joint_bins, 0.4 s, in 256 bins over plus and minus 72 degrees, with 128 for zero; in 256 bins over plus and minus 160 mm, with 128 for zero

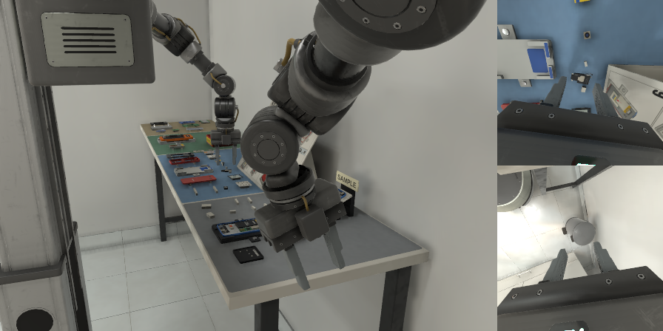R joints 73 61 -120 136 -52 -56 -123, 335 -356 134, 35 -5 -94, 94 8 34, 50. L joints 70 64 -116 82 -45 -4 10, 405 548 40, 0 0 -100, 99 -16 0, 50. Torso joints 936. Base. Camera 106 -773 430, 27 92 -29, 96 -28 0

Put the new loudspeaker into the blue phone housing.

128 128 128 128 128 128 128 117 124 125 128 122 132 130 127 117 128 128 128 128
